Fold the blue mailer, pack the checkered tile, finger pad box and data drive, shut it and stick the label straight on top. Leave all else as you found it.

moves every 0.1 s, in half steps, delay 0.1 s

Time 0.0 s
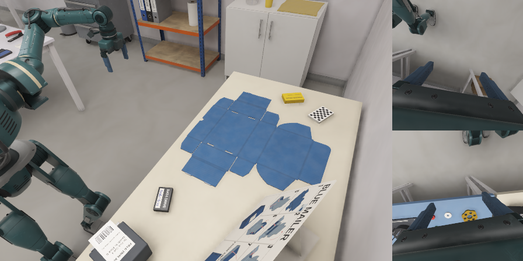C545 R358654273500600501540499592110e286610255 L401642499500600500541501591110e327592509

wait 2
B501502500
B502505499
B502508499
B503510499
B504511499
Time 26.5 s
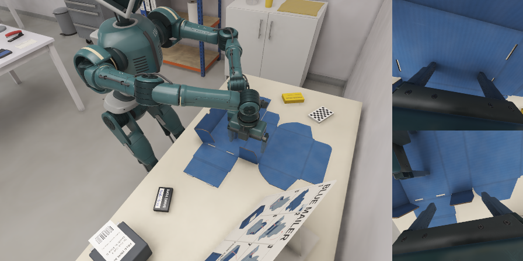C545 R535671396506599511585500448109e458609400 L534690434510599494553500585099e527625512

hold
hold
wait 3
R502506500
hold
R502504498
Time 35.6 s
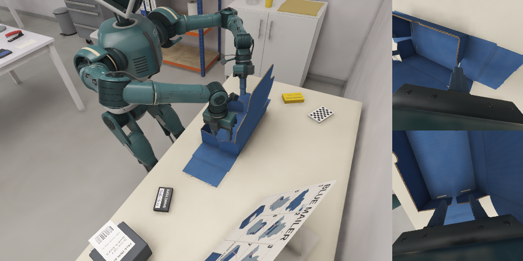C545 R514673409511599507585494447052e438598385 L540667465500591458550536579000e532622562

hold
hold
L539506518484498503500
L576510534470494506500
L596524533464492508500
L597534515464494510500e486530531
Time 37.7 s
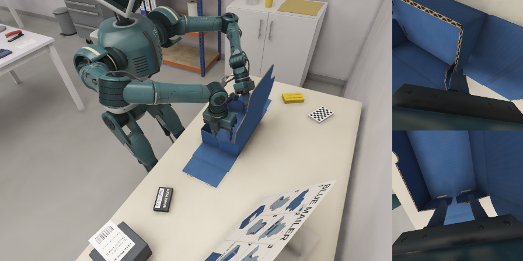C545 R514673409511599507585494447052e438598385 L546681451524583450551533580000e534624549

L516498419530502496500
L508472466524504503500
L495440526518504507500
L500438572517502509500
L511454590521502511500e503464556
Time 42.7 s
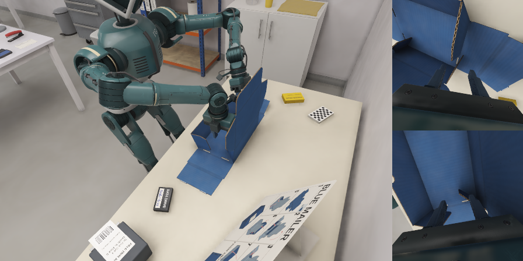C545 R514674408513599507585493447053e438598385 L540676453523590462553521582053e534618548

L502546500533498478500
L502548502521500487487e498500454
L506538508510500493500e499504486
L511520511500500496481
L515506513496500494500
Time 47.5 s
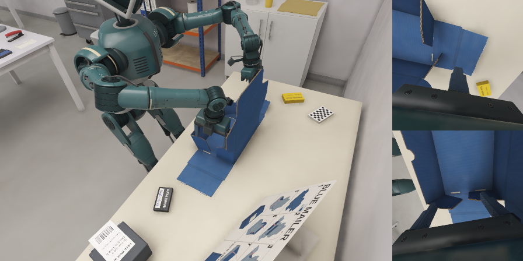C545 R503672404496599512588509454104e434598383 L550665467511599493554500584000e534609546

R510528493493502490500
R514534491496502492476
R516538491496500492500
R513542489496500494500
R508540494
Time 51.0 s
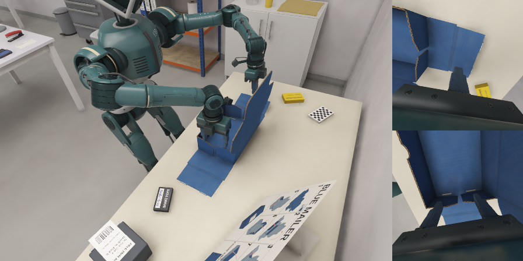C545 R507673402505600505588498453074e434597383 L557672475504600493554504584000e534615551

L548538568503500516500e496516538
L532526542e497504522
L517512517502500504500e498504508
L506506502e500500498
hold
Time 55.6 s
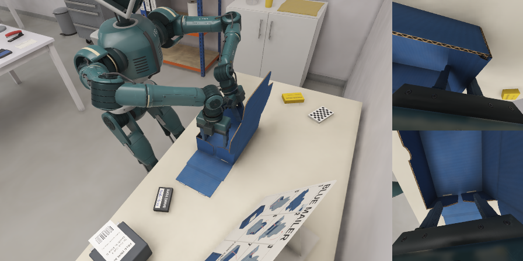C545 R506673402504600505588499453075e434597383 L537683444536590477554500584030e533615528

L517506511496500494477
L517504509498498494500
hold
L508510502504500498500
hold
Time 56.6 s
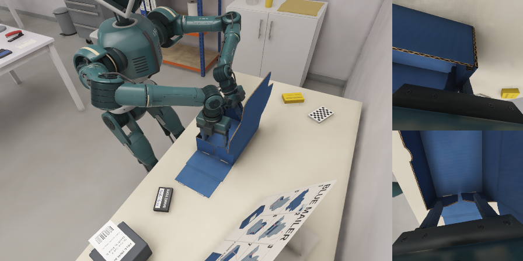C545 R506673403504600505588499453074e434597383 L539684446541587473555500584008e533616531

L504566502
L504554504502498504504
hold
L504542504504498504512
L506520504502498500500
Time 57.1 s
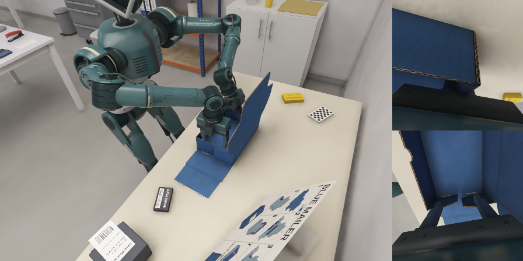C545 R506673402503600506588500453074e434598383 L538688446538589474555501583022e533618530

L508500502
L508494502
L506494500
L502496500
hold
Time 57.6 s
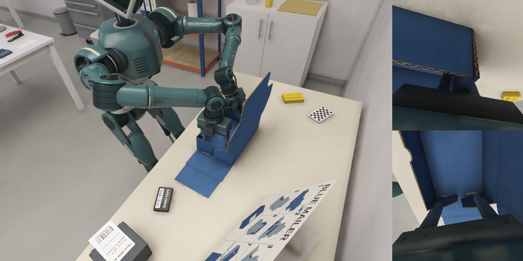C545 R507673402503600506588500453074e434598383 L539686446539588474555500584025e533617531

hold
hold
L493504490509502512511
R494524500500502498488 L487506483515504523525
R490510493506504496500 L483504481517502527500
R487494483510506491476 L483504485515502523528
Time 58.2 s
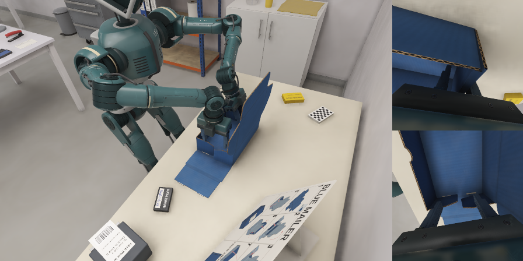C545 R506673402503600507588501452068e433598382 L537687444529594480556500583040e532618526

R490478472509506489500 L485504485513502519500
R488466471509498489482 L487504487511500515523
R482470465506480494500 L487504489511500515500
R476478457500462496487 L487504489511500515519
R473488451494446496500 L487508489511500515500e490502470
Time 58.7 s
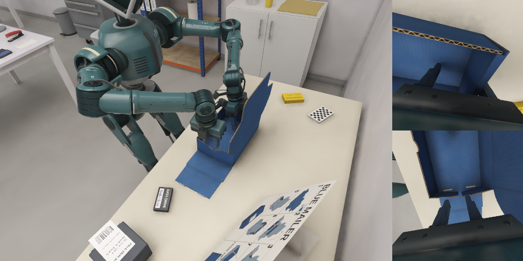C545 R502667394508598515591499458032e423599377 L534687440513599492556500583081e530620518

R471494447488436497489 L487514489509500516515
R469498446486430499500e477504491 L489526491509500514500
R469500444486428499482e480498493 L491536490509500512500
R467508442488428501500 L496528494
R469518442488428501500
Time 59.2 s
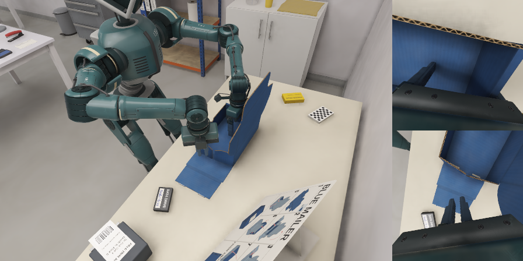C545 R494665380504600508598494519004e417600375 L531690437500600499556501583099e527622512

R467534438488430505500 L498526500504500500500
R467544438488430507500
R467548440488432509500
R471546445490438507500
R482530463494460504500
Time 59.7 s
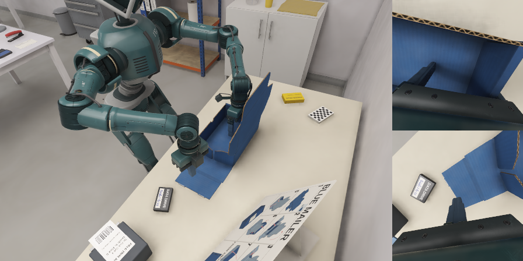C545 R484674365498600498567503574000e412606372 L531691437499600498556503582099e527623512

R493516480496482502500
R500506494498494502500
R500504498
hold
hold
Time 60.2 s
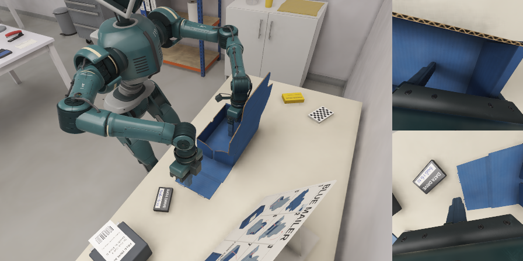C545 R482677361497600495556506583000e411607372 L531691437499600498556503582099e527623512

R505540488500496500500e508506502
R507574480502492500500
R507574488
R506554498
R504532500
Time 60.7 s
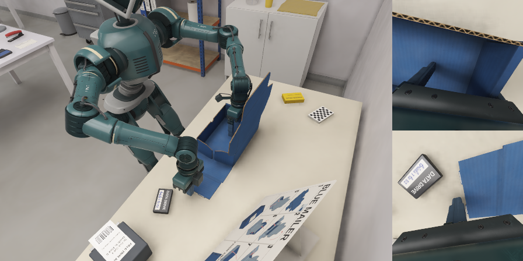C545 R483691359497600496553505585000e415611372 L531691437498600498556503582099e527623512

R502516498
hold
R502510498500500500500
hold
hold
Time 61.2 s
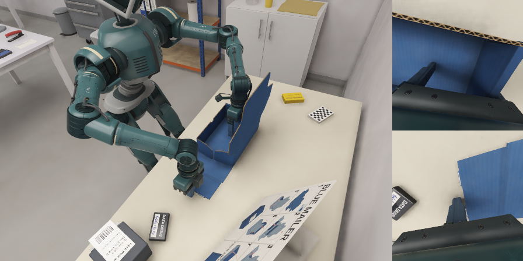C545 R483691359497600496553505584000e415612372 L531691437499600498556503582099e527623512

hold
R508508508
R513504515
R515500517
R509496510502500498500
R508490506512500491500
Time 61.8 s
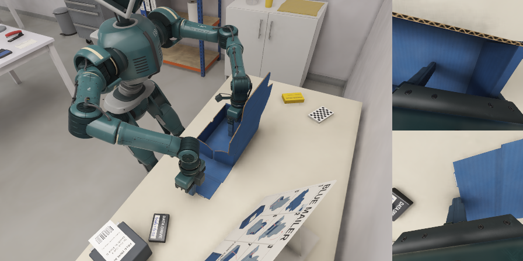C545 R484691361497600495553506584000e416612372 L531691437499600498556503582099e528623512

R508488508523500487500
R509488510535498478500
R509488512543498474500
R509490510537500476500
R509492512525500481500
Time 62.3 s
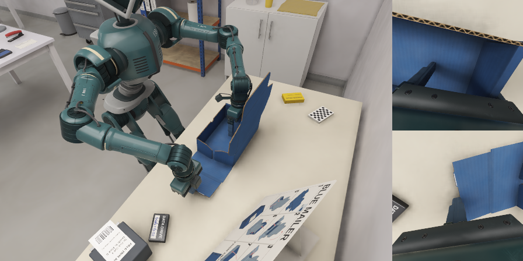C545 R485688361513597520552476582000e408616371 L531691437499600498556503582099e528623513

R509494512519500483500
R509496512519500483500
R511496515521500483500
R511496515519500483500e476554499 Le493508488
R511498515519500483500e474580503
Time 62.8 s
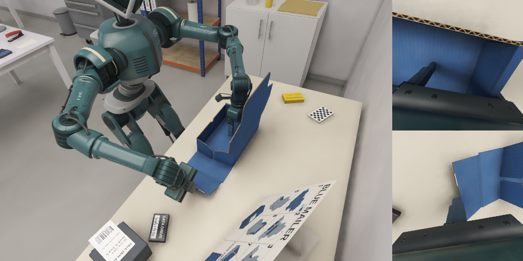C545 R485686362528589535548455575000e402622370 L531691437499600498556503582099e528623512

R511500515519502483500e476586509
R511498515519502483500e485580513
R511500513517502483500e491580519
R509498512517502483500e497584524
R504500506515502487500e499572526
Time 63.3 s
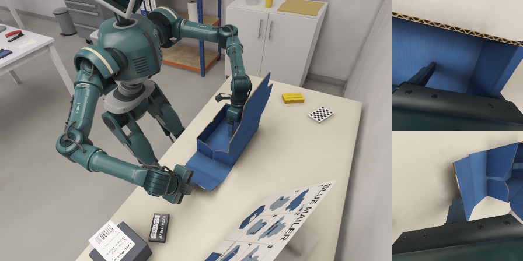C545 R487684364542578547542438566000e398644374 L531691437499600498556503582099e527622512

R500504502508502494500
R502502500
hold
hold
R502502498
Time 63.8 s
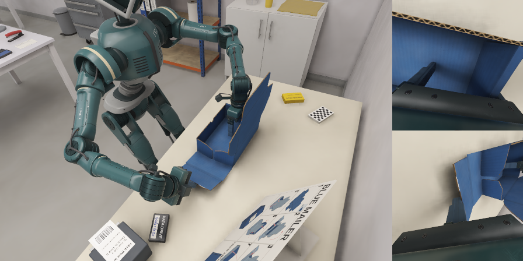C545 R487684365546574549540433563000e398649375 L531691437499600498556503582099e527622512

R508504508502502496515
R523510525499508488500
R532504536497514484528
R528484533495514486500
R524464533495512488526
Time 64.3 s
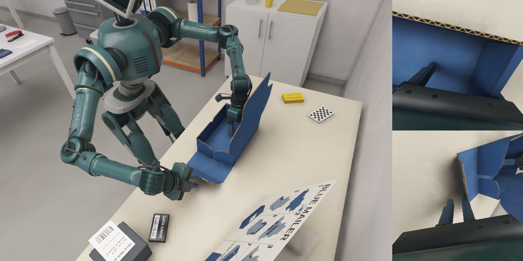C545 R491682370556570544539431561029e392650376 L531691437499600498556503582099e527622512

R524454535495510488500
R526454537495508490522
R533460546494506494500
R537470554492506498514
R541482560490504503500
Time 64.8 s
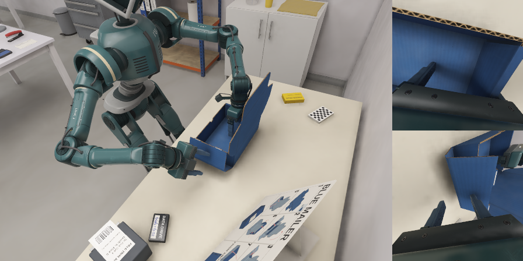C545 R498671382564569534539432562068e391648376 L531691437499600498556503582099e527622512

R544496564482502507492
R544506568467504514500e566504502
R542518566455504522488e589504507
R535532552448502531500
R524542533446500535497
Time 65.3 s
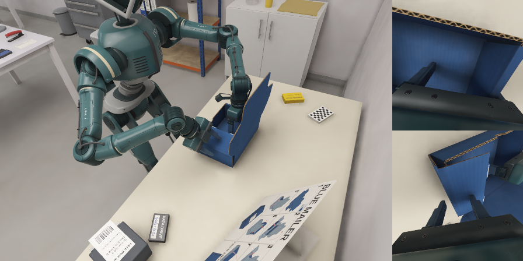C545 R509673399553584508549462578056e411649377 L531691437499600498556503582099e527622512

R511546513452500531500
R504548502459498526491
R500550494473500519500
R500554496485498511490
R498544492494498502487
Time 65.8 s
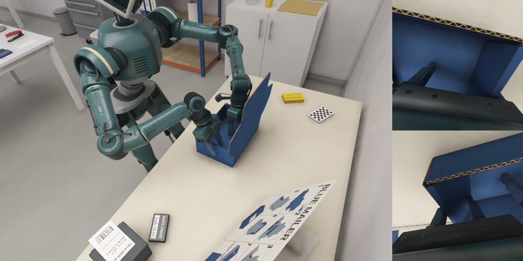C545 R509683399536591477554500584037e424648380 L531691437499600498556503583099e527622512

R495528490498498498490
R497516484498500494484
R499510484496500494490
R501510484496500498490
R501510486494500502490
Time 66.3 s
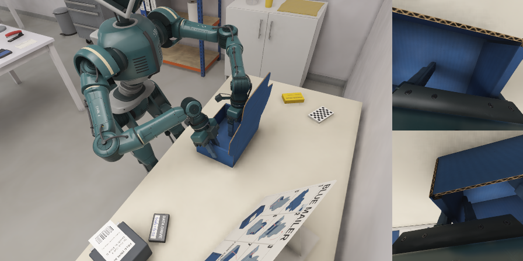C545 R509684398541588477553497585023e420649379 L531691437499600497556503583100e527622512

R501512488494500502490
R501512490496500502490
R502512492496500502490
R502512492494500502491
R504512494494500502492
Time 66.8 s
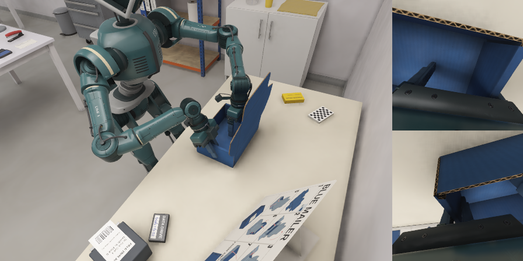C545 R508684397541588476554498584012e419648379 L531691437499600497556503583099e527622512

hold
R506512500498498502497
hold
hold
R506530500
R506546500
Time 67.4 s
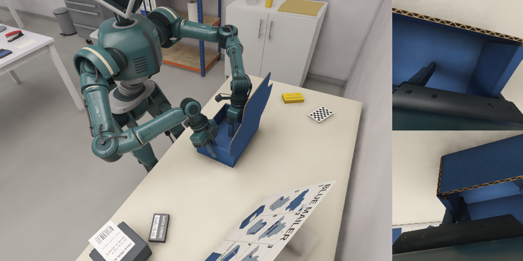C545 R508684396540588475553500585009e419648379 L531691437499600498556503583099e527622512

R506562500
R506574500502500504508
R506506496500500502508 L506506496500500502500
R506486496500500500500
hold
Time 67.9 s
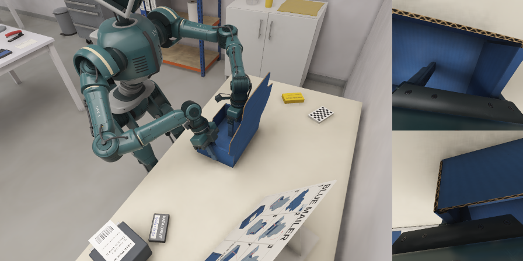C545 R509685396540588474554500584010e420648379 L531690436497600496556505583100e528623513

R500496500 L500510504504500496500
hold
R502496500500498498510
R502496500500500498503
hold
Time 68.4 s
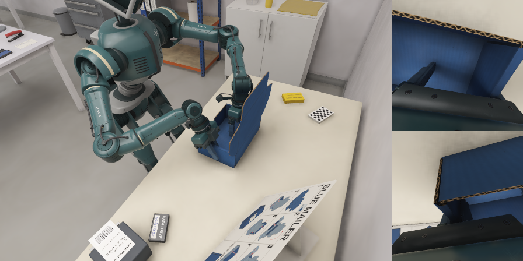C545 R509685396541587474553500585020e419648379 L532691437499600497556503583100e527622512

hold
R498502500500498500512
hold
R500498498
hold
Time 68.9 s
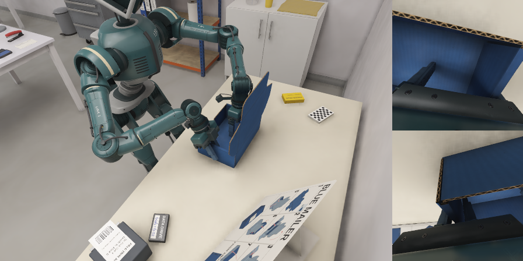C545 R509685396541587474553500585025e419648379 L532691437499600497556503583100e527622512

hold
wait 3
R500500502
R498500502
hold
hold
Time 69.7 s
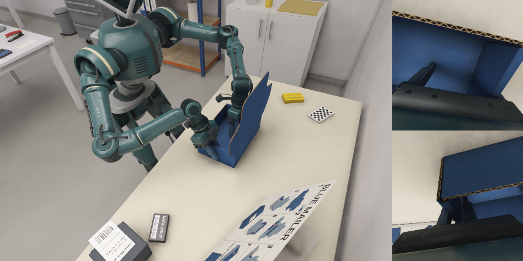C545 R509684396541587474553500585025e419648379 L532691437499600497556503583100e527622512

R500496500502502500508 L500500502
R492470506506502506500 L498466502502498498500
R483440515509500514513 L498426504504496498500
R479424521511500517500 L496402502
R477426519511500519507 L498404508504496498490e498442506
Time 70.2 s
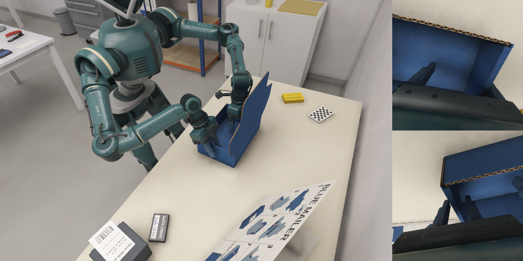C545 R506676398535591478554499584040e422643378 L531680437500600499555501584100e528616513

R468432510511500517500 L510416532504490496500
R458440498509500514493e491454484 L521434559502482496500
R447450489502500504500e461458476 L538466578502474494500
R443460485496498494500e443478477 L553494587503466490500
R461478488496498492500 L559508591503464490500
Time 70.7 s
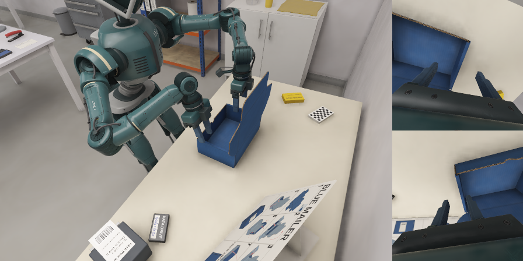C545 R495659398527595483553500585040e417633374 L537664451505600502541497591090e531606527

L561508593503462490500
L561510595503462490500
L559510595503462490500e504498574
L557508593503464490500e500496570
L557508593503464490500e497500564
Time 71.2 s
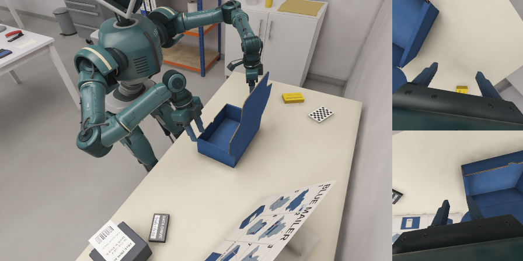C545 R492657397529594482553500585040e415633373 L553666476513599507506492600090e533606548

L559508595503462488500e495506562
L559508595503462488500e493504556
L557508593503464490500
L559508595503462490497
L557508595503462490500
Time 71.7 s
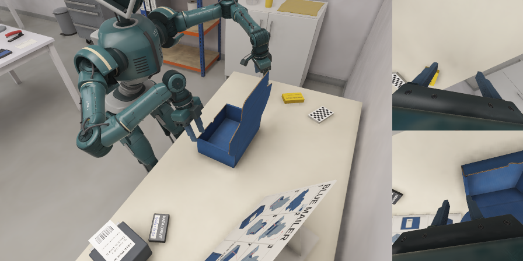C545 R492658397529594482553500585040e415633373 L569668501519597515471491595090e531608564

L557508595505462488500
L557508595505464488500e488502537
L557508595503462490500e490502531
L557506593501462490500e491508527
L557508595503462488500e493508520
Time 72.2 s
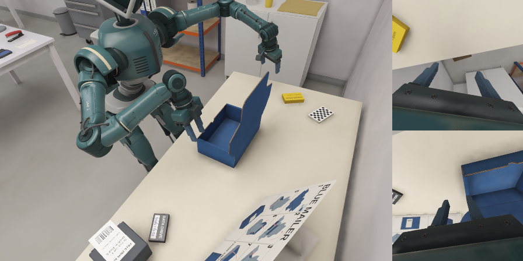C545 R492657397529594482553500585040e415633373 L585670527521594526438492578087e529610573

L555508593503464488500e495504514
L557506593503464488500
L555506593503464488500
L551508589503464490500
L533504554504478494500
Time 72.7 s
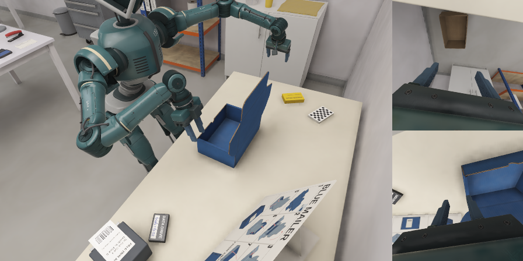C545 R492657397529594482553500585040e415633373 L600672552520591536415498552087e528612575

L511500517
L502498498
hold
hold
hold
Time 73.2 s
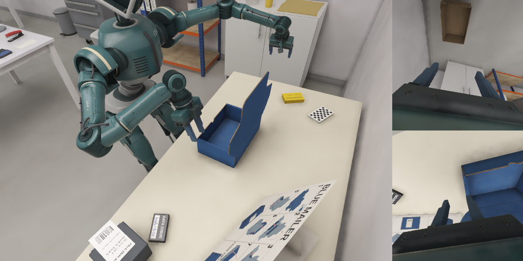C545 R492657397529594482553500585040e415633373 L603672557519590538412499547087e528613574

hold
L500500498
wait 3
B501500496
B504501486
B508503471
L500500498 B512504456
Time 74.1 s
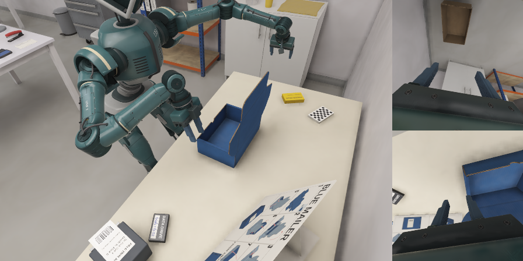C545 R490657395529594481555500583040e411633373 L605672551520591537413499549087e533613569

B516505444
B518505435
B520506430
B520506429
B520506430
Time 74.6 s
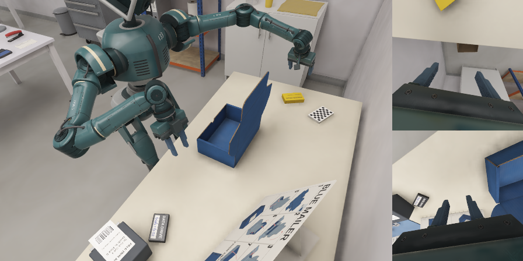C545 R473657378524594475573500569040e390633375 L621672503528591532426499568087e555613536

B518505435
B516505443
B512504455
R500500502 L500500502498500500500 B508502469
L500500502 B504501484
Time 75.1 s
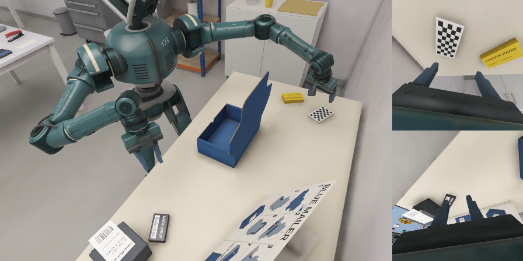C545 R454658366518594471585499552040e373633380 L625673457534590525442499582087e567613506

hold
hold
hold
hold
hold
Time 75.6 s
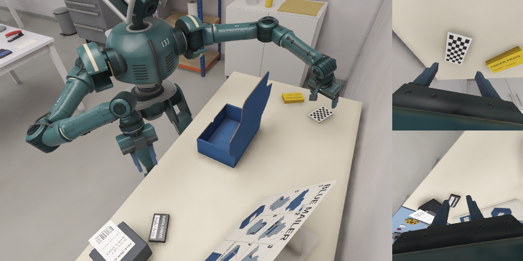C545 R452658365518594471586500550040e372633380 L625672454535591524444500583087e567613505

hold
L500506498
L503534490500502500500
L507564484500504500497
L505574486
L501562490498502498464
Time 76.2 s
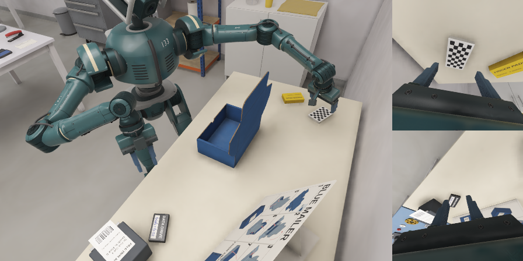C545 R452658365518594471586500550040e372633380 L625682452535591524445499583084e567618501

L502540496
L502522500
L500508500500500500500
hold
hold
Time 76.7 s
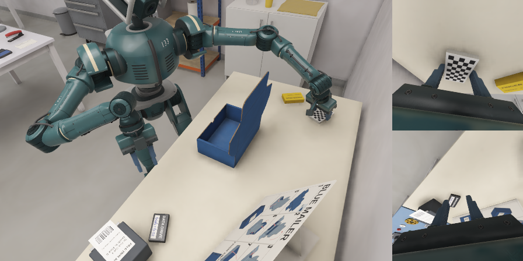C545 R452657365518594471586500550040e373633380 L626689451536591523445500584059e567620500

R506514466504516502510 L486470509500508502500
R510528431506534502520 L473436521500520502500e506462568
R512534417508540502500 L454428541500534502500
R512534417508540502515 L433444556500546504500
R514532419506540502500 L425456562500552506500
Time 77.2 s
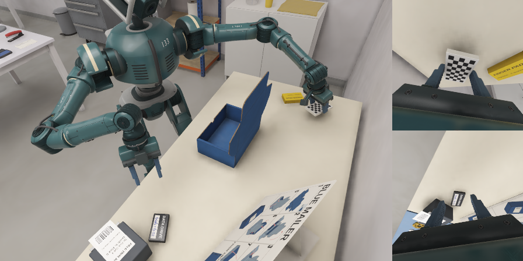C545 R454663351510596473596499529065e380634379 L618678457538591516462500593059e567614520

R514530419506540502511 L423456562500554506500
R514532417506540502500 L421456562502556506500
R512530423506536502500 L423456562502554506500
R507520452502524500500 L423456562500554506500
L421456562500554506500e443542593
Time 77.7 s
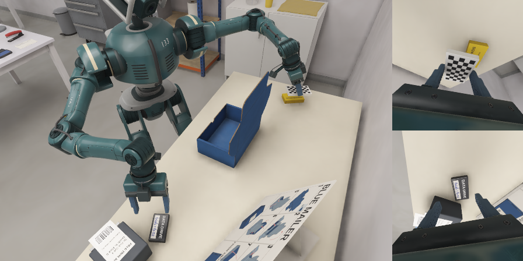C545 R458672331499598478600500495080e394633378 L598666474537593496512499599059e557620551

L423458560500552506500e444546575
L431462554500548504500
L456476534502532504500
L479488517502516502500
hold
